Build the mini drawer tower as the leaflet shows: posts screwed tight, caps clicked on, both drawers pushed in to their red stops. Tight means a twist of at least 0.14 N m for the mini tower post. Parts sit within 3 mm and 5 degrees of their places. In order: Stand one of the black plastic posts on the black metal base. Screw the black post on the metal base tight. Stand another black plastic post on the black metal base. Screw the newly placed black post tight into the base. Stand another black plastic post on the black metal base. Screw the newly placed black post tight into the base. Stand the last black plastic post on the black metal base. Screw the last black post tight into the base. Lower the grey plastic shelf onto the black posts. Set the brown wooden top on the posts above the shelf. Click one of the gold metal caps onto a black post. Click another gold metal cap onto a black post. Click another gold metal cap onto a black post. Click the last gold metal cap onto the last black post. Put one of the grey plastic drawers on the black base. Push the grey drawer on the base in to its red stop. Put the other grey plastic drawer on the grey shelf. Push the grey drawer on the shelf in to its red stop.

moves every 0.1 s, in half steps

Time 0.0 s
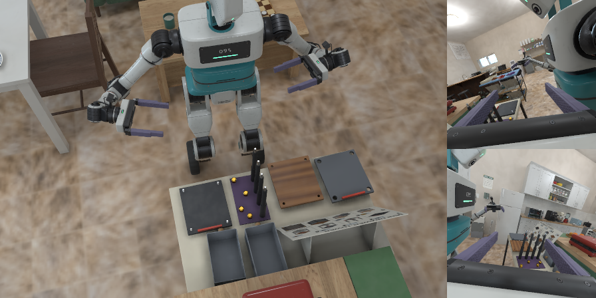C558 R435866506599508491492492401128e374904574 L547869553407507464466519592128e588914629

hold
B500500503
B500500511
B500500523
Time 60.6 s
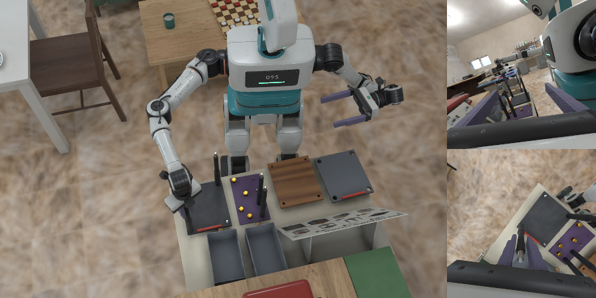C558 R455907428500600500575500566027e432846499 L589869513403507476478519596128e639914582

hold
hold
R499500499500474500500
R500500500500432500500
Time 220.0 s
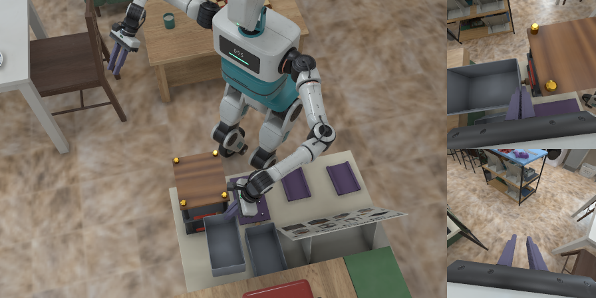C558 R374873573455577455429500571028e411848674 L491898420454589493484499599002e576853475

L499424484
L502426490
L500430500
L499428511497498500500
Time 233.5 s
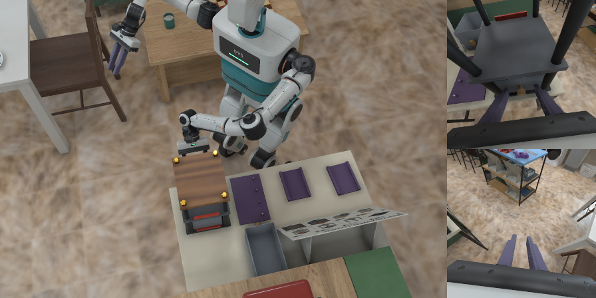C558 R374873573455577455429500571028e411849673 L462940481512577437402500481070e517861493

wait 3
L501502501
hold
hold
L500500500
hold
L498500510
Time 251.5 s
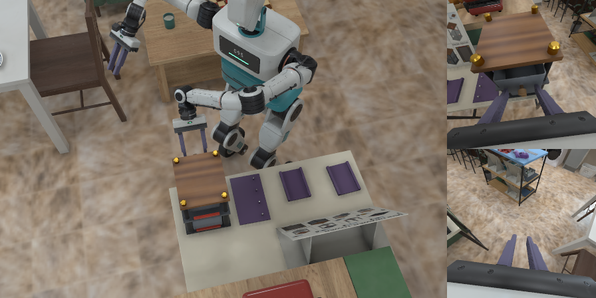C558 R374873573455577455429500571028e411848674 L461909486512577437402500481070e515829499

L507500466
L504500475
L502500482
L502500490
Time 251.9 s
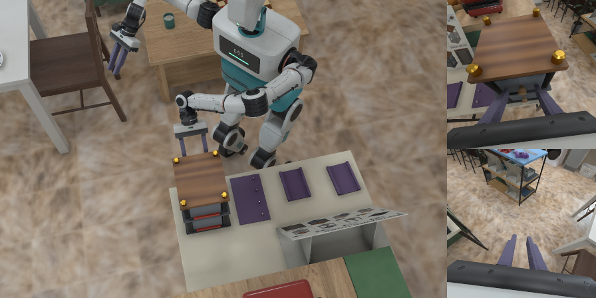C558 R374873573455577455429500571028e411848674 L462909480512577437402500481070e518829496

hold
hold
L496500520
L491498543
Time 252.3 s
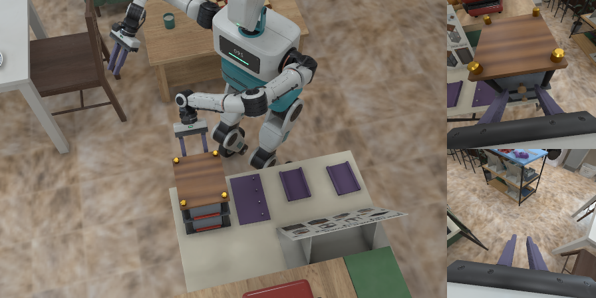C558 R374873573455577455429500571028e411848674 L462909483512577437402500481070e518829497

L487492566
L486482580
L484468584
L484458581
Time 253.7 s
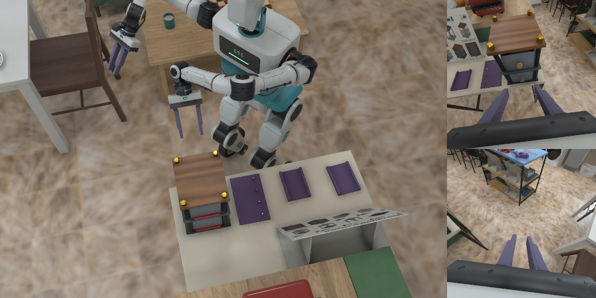C558 R374873573455577455429500571028e411848674 L457899509512577437402500481070e507825510

done
